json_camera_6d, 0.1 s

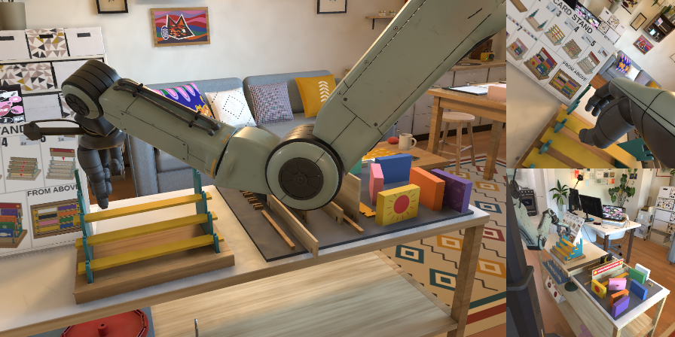R -302 49 790, 1 92 40, -37 -36 85, 40, tips 19 26 149, 31 86 150, 8 86 150, -13 48 79. Base. Camera 469, -4 -94 -35
{"arm": {"position": [-0.302, 0.049, 0.790], "rotation": [-0.929, 0.159, -0.334, -0.370, -0.364, 0.855], "gripper": 0.040, "thumb": [0.019, 0.026, 0.149], "index": [0.031, 0.086, 0.150], "middle": [0.008, 0.086, 0.150], "ring": [-0.013, 0.048, 0.079]}, "base": [0.000, 0.000, 0.000]}

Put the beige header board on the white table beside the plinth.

{"arm": {"position": [-0.302, 0.038, 0.786], "rotation": [-0.922, 0.165, -0.350, -0.386, -0.361, 0.849], "gripper": 0.037, "thumb": [0.019, 0.028, 0.149], "index": [0.031, 0.084, 0.150], "middle": [0.008, 0.083, 0.150], "ring": [-0.013, 0.048, 0.079]}, "base": [0.000, 0.000, 0.000]}
